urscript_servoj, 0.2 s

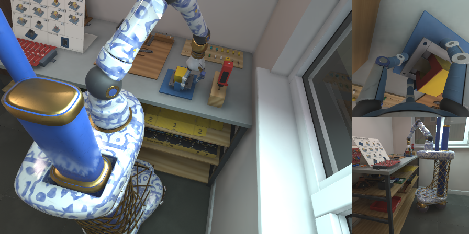R joints 36 37 3 104 -5 39 -119, 441 -263 910, -2 -1 -100, 2 100 -2, 95, tips 0 -14 146, 66 38 146, -67 38 147. Torso joints 584. Base. Camera -395 -291 1628, 62 6 -78, 22 -97 10
servoj([0.6280, 0.6489, 0.0467, 1.8155, -0.0793, 0.6848, -2.0762])
rq_move(85)
set_thumb([0.000, -0.014, 0.146])
set_index([0.066, 0.038, 0.146])
set_middle([-0.067, 0.038, 0.147])
set_torso([0.584])
set_base([0.000, 0.000, 0.0000])

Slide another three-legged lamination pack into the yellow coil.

servoj([0.6158, 0.6291, 0.0389, 1.8211, -0.0889, 0.6923, -2.0630])
rq_move(79)
set_index([0.069, 0.042, 0.145])
set_base([0.000, 0.000, 0.0002])
